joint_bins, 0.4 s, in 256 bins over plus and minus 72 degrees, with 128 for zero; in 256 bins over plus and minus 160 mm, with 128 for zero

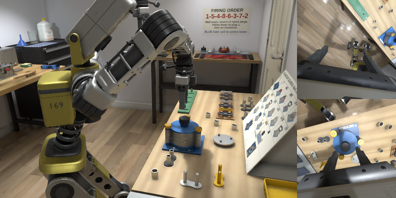R joints 139 22 -128 106 -48 69 -91, 397 -93 999, 0 0 -100, 50 87 0, 56. L joints -10 133 42 84 134 -115 24, 339 340 1229, 0 0 -100, 0 -100 0, 110. Torso joints 343. Base. Camera 54 -972 1366, 21 91 -35, 97 -24 -3

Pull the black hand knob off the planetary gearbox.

123 130 128 131 122 126 131 129 128 128 128 128 128 128 128 255 128 128 128 128
